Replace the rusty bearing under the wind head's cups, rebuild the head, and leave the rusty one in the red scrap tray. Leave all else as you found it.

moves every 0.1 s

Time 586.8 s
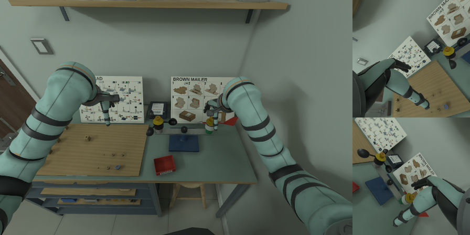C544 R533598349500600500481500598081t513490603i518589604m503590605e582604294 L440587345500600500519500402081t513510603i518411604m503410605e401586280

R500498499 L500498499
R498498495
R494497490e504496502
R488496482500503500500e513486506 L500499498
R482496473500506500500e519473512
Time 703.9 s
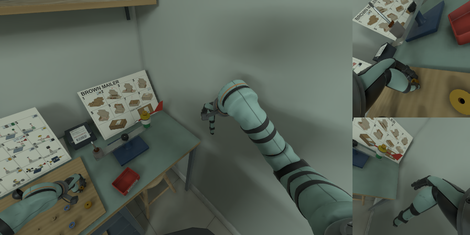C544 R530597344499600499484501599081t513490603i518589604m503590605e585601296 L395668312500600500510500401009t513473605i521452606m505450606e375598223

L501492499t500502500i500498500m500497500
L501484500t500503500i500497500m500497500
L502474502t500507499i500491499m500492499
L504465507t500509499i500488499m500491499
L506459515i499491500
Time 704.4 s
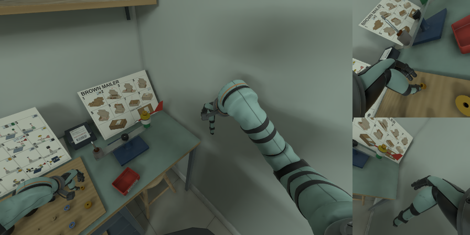C544 R530597344499600499484501599081t513490603i518589604m503590605e585601296 L396657314500600500510500401024t513479605i521444605m505442605e372593224

L509457522t500503500
L510456526
L511456526
L511456526
L511456526500499500500
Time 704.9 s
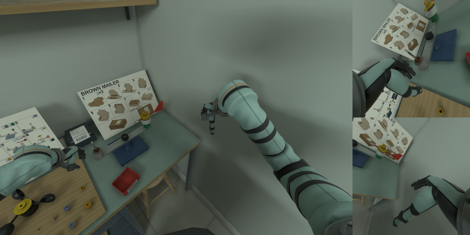C544 R530598344499600499484501599081t513490603i518589604m503590605e585601295 L401634327500600500510500401031t513482605i520439606m505439605e371586237

L511457527
L512461528
L512475529
L511491527
L507504516
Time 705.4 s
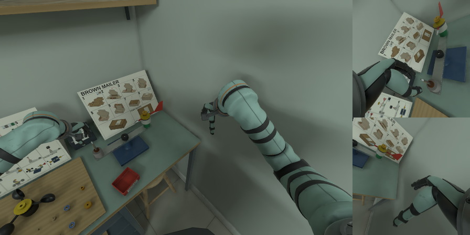C544 R530598344499600499484501599081t513490603i518589604m503590605e585601295 L407619343500600499511499401031t513482605i520439606m505439605e375582254

L503510505
L501507500
hold
hold
L500499499
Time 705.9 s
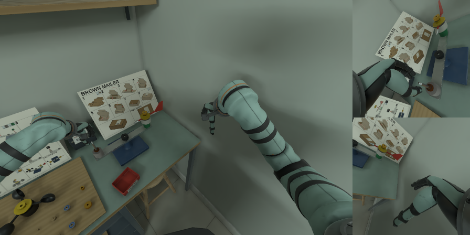C544 R530597344499600499484501599081t513490603i518589604m503590605e585601295 L408622345500600500511500401031t513482605i520439606m505439605e377584255

hold
hold
hold
L501508498t500499500i500501500m500501500
L502519498
L502530499
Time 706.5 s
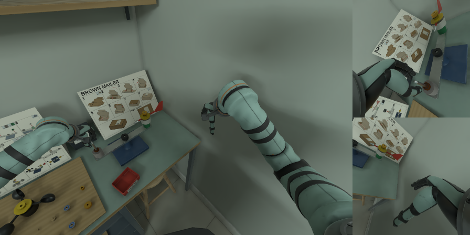C544 R530597344499600499484501599081t513490603i518589604m503590605e585601295 L408629344500600500511500401029t513482605i520440606m505440605e378586254

L501536499
L501530499
L501520499
L500509499
hold
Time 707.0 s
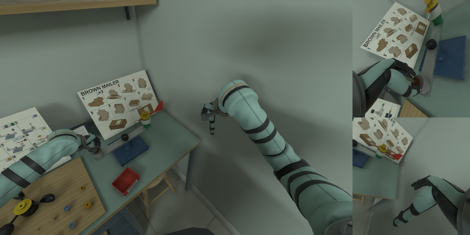C544 R530597344499600499484501599081t513490603i518589604m503590605e585601295 L408641344500600500511500401029t513481605i520440606m505440605e381593253

hold
Lt500497500i500504500m500502500
L500499499t500495500i500506500m500504500
Lt500495500i500506500
Lt500495500i500506500m500504501
L501498499t500501500i500506500m500504501
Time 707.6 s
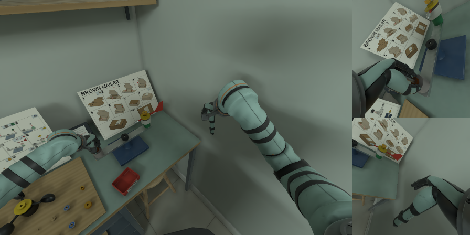C544 R530597344499600499484501599081t513490603i518589604m503590605e585601295 L408641344500600500511500401019t513477605i520447606m505444606e381593253

Lt500501500m500505500
Li500501499m500506499
Lm500506499
Lt500496499i500504499m500501499
Lt500491498i499507499m500502499
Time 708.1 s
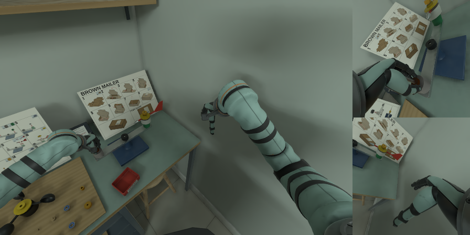C544 R530598344499600499484501599081t513490603i518589604m503590605e585601295 L408641344500600500511500401017t513478605i520449606m505448605e381593253

Lt500490498
Lm500504498
Lt501492498
hold
Li499506498
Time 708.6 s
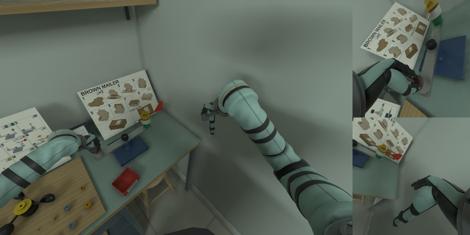C544 R530598344499600499484501599081t513490603i518589604m503590605e585601295 L408641344500600500511500401015t512477605i520450606m505448605e381593253

L500497499
L500492499
L500484499
L500473498
L501464498
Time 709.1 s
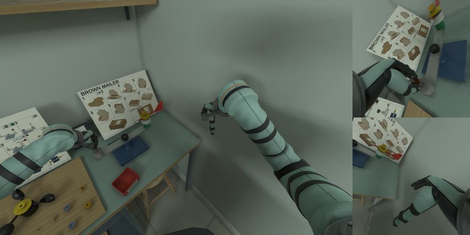C544 R530598344499600499484501599081t513490603i518589604m503590605e585601295 L408633344500600500511500401015t513477604i521450606m505449605e379590253

L504457496500501500500
L509457492500502500500
L522479484500504500500
L533505478500506500500t502490498i498507498
L535522476500508499500t502489497
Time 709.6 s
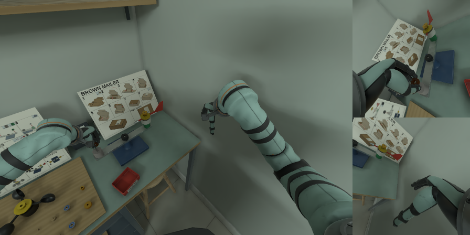C544 R530598344499600499484501599081t513490603i518589604m503590605e585601295 L417622338499600501505501400015t513477604i520450606m505449605e376585253

L533530477500508499500t502488497m500504499
L532533478500507500500i499508497
L531534478499507500500
L531534478499508500500
L530533479500508500500
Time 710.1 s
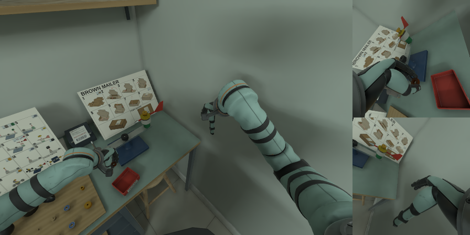C544 R530598344499600499484501599081t513490603i518589604m503590605e585601295 L435642325500600500489500401015t513477604i521450606m505449605e381598248

L525532482500506499500
L519530486500504499500
L511523491500503500500
L504516496
L501508499
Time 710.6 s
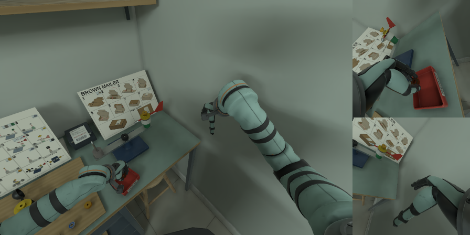C544 R530598344499600499484501599081t513490603i518589604m503590605e584601295 L442656320500600500483500401015t513477604i521450606m505449605e386606244

hold
hold
L500498499
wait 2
L500506498
L500514497
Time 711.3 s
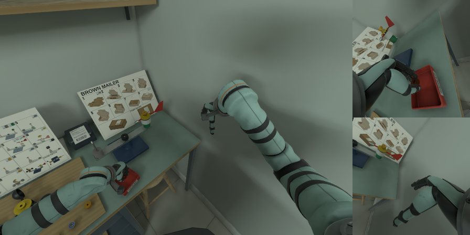C544 R530598344499600499484501599081t513490603i518589604m503590605e584601295 L442658320500600500483500401015t513477604i521450606m505449605e387606243

L500521497e504505497
L500525498e505506498
L500520498
L500513498
L500505499
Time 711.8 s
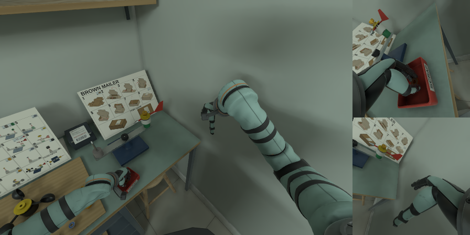C544 R530597344499600499484501599081t513490603i518589604m503590605e585601295 L442668319500600500483500401015t513477604i521450606m505449605e389609242

hold
hold
Lt501492498i498506498m500503499
L501498500501499500500t500497500i499502500m500501500
Lt500501500i500499500m500499500
L500498499t500501500m500499500
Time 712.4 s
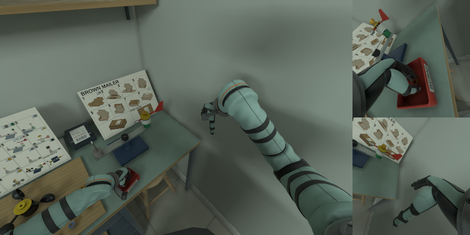C544 R530597344499600499484501599081t513490603i518589604m503590605e585601295 L442669320500600501484501401017t513478605i521449606m505448606e390610242

L500492499t500501500i500498500m500498500
L499484498t500502500i500498500m500497500
L497474496t500505500i500493500m500493500
L493468491t500506500i500491500m500493500
L482475479500499500500t500503500
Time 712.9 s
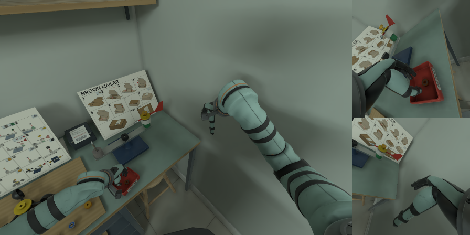C544 R530597344499600499484501599081t513490603i518589604m503590605e584601295 L440657317500600501484501401030t513483605i521441606m505441606e386606240

L471487467499498500500t500500499
L465493461499498500500t500499500
L464495460500498500500t500499500
L464496461500498500500i499500499e477467462
L464496461500498500500e479462463
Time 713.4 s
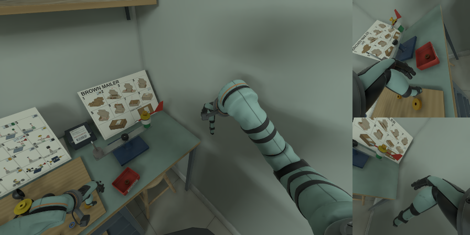C544 R530597344499600499484500599081t513490603i518589604m503590605e585601296 L420654297500600501488501401031t513483605i520439605m505439606e372593221

L465496461499498500500
L466497461499498500500
L469502465500498500500
L475507471500498500500
L485511483
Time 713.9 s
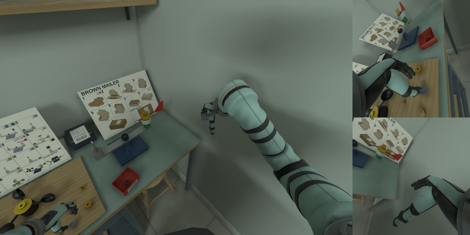C544 R530597344499600499484501599081t513490603i518589604m503590605e585601296 L405655280501600501492501400031t513482605i520439605m505439606e366574204

L494512493
L499508498
hold
hold
hold
hold
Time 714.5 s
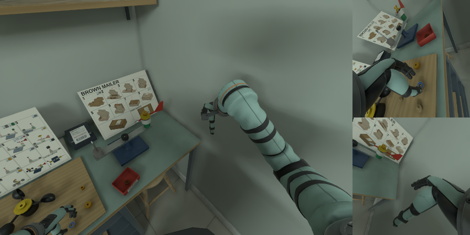C544 R530597344499600499484501599081t513490603i518589604m503590605e585601296 L403659279500600500492501400031t513482605i520439605m505439606e367576202

L499506499
L497514499
L498516499
L500514499
L501507499
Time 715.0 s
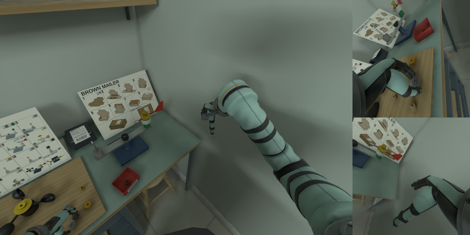C544 R530597344499600499484501599081t513490603i518589604m503590605e585601296 L402666278501600500492500400031t513482605i520439605m505439606e369581202

hold
hold
Lt500497500i500502500m500504500
L501499500t500494500i500504500m500506500
Lm500506500
Lt500495500i500504501m500506500
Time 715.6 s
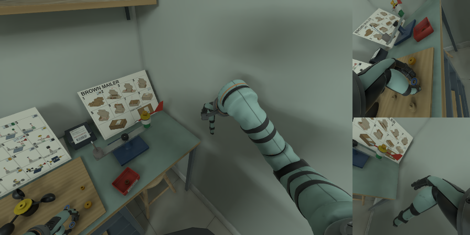C544 R530597344499600499484501599081t513490603i518589604m503590605e585601296 L402666279500600500492500400022t513478605i520442605m505444606e369582202

Lt500495500i500504501m500506500
Lt500500499i500505500m500504500
Li500507499m500501499
Lt500501500i500507500
Li500506500
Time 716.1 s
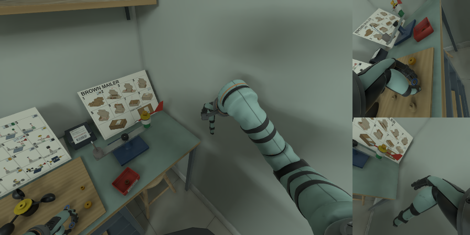C544 R530597344499600499484501599081t513490603i518589604m503590605e585601296 L402666279500600500492501400018t513479605i520449606m506447605e369582202

Lt500496499i500501499m500504499
Lt501490498i499502498m500506498
Lt501493498i499500498m500504499
Li499502499
Lt500493498
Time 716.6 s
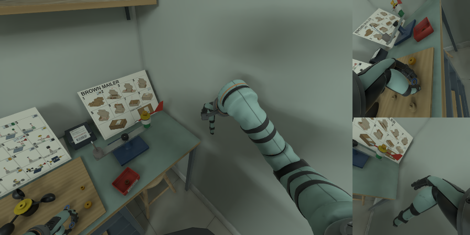C544 R530597344499600499484501599081t513490603i518589604m503590605e585601296 L402666279500600500492501400016t513477604i520449605m506449605e369582202

Li500504499m499504498
hold
hold
L501492499t500492498
L501484500
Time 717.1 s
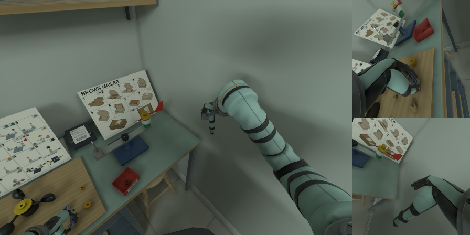C544 R530597344499600499484501599081t513490603i518589604m503590605e585601296 L402664279500600500492501400015t513477604i520449605m505449605e369581202

L501476507500499500500
L502469515m500504499
L503466526500498500500
L503466535500497500500t501491498m500505498
L504466539500497500500
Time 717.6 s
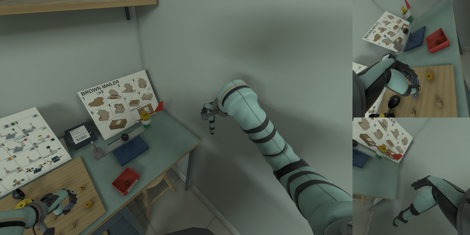C544 R530598344499600499484501599081t513490603i518589604m503590605e584601296 L403648292500600500496500400015t513477604i520449605m505449605e365574210

L504466539500497500500i499504499
L504466538500496500500
L504466538500496500500
L504466539501497501500t500490498
L504466539501497501500
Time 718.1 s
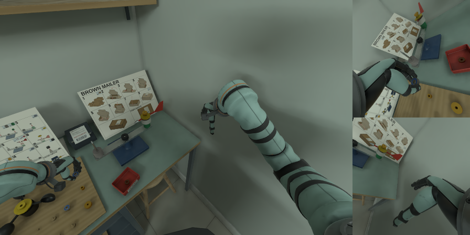C544 R530597344500600499484501599081t513490603i518589604m503590605e585601296 L405632311500600500502500400015t513477604i520449605m505449605e365574227

L503467539500497500500m500505498
L503468540500497500500i499505498
L504472543501496500500t500490497
L505478543501496500500
L504490540501497501500
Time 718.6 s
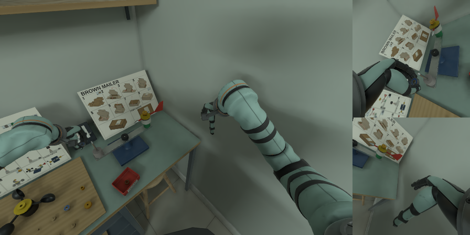C544 R530597344500600499484501599081t513490603i518589604m503590605e585601295 L407617334500600500508500400015t513477604i520450605m505449605e370575248

L503502534501498501500
L501509520
L500512507501499500500
L500508500
hold
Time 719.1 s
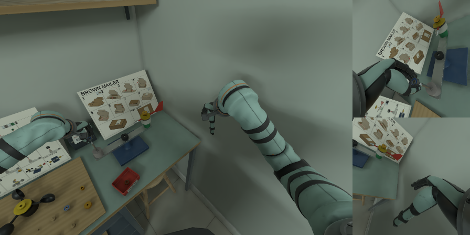C544 R530597344499600499484501599081t513490603i518589604m503590605e585601295 L408621344500600500511500401015t513477604i520450605m505449605e375579255

hold
hold
hold
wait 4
L500499498
hold
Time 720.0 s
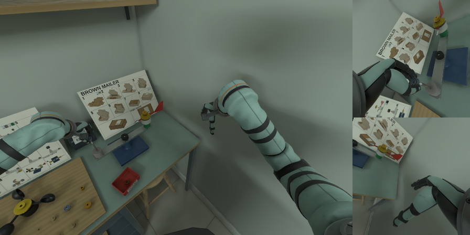C544 R530597344499600499484501599081t513490603i518589604m503590605e585601295 L408621344500600500511500401015t513477604i520450605m505449605e375579255

hold
hold
L501502500500500503500
L502506500500500505500
L502505500
L501504500
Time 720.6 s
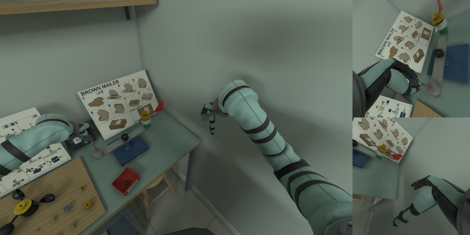C544 R530597344499600499484501599081t513490603i518589604m503590605e585601295 L408624345495600500511501401015t513477604i520450605m505449605e376580256

L501506499
L501508498
L500507498
L500505499
L501504499
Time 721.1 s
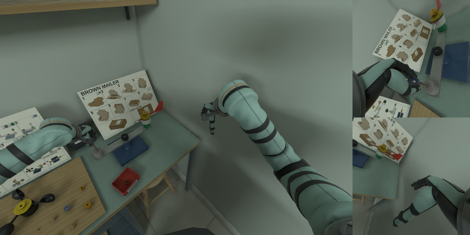C544 R530597344499600499484501599081t513490603i518589604m503590605e585601295 L408628345496600500511501401015t513477604i520449605m505449605e376582256

L501504499
L500507499
L500513499
L500519498
L500522498
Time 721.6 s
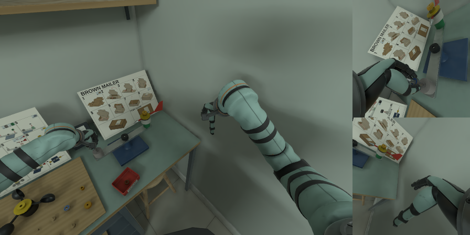C544 R530597344499600499484501599081t513490603i518589604m503590605e585601295 L408635344496600500511500401015t513476604i520449605m505449605e378586255

L500518499
L500512499
L500505498
hold
hold
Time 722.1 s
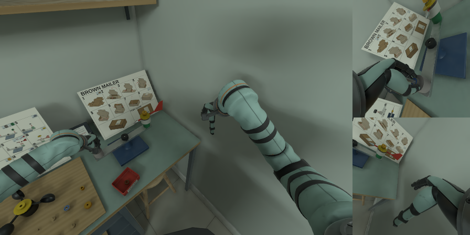C544 R530597344499600499484501599081t513490603i518589604m503590605e585601295 L408641344496600500511501401015t513476604i520449605m505449605e379589254

L500498499t500492498i499503499m500505498
L500498499501499500500t500497500i500501500m500502500
Lt500501500i500499500m500499500
L500498499t500501500i500499500m500499500
L500493499t500502500i500498500m500498500
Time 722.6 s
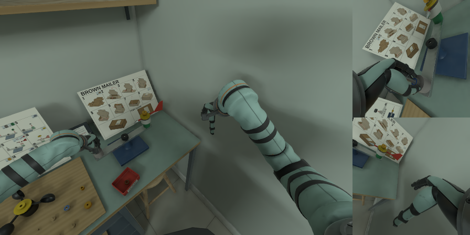C544 R530597344499600499484501599081t513490603i518589604m503590605e585601295 L408641344496600501512501401018t513478604i520447605m505447606e379589254

L500485499t500502500i500498500m500498500
L500473499t500504500i500496500m500496500e494485504
L501463499t500502500i500496500m500495500
L500457495i500496500
L497457489499500499500
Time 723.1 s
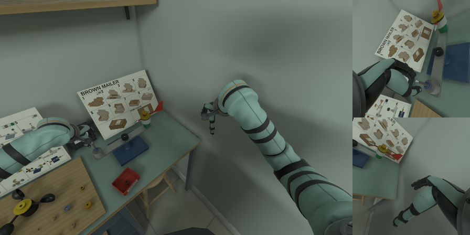C544 R530597344499600499484501599081t513490603i518589604m503590605e585601295 L408623343496600501512502401026t513481604i520442605m505442606e375581255

L491477476499500498500
L486502463499500497500i500499500
L484521461499500497500
L486533465
L488539470500501499500
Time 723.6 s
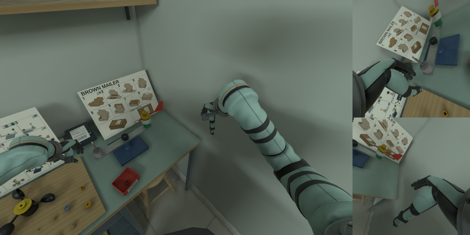C544 R530597344499600499484500599081t513490603i518589604m503590605e585601296 L400631326499600500511500401027t513481604i520441605m505441606e368577239

L490541473
L491541474
L491541474
L493539478
L495534484
